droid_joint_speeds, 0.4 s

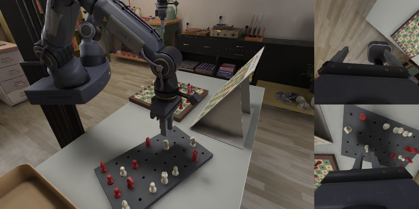R joints 22 41 -10 74 -13 55 8, 508 -468 105, 1 0 -100, -51 -86 0, 24. L joints 1 24 -3 79 -19 76 0, 504 308 289, 0 0 -100, 0 -100 0, 110. Torso joints 507. Base. Camera 492 -877 468, -3 84 -55, 100 2 -2

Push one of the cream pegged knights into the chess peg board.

[0.02, 0.02, 0.00, -0.01, 0.01, -0.01, -0.01, 0.78, 0.00, 0.00, 0.00, 0.00, 0.00, 0.00, 0.00, 0.00, 0.000, 0.000, 0.000, 0.000]
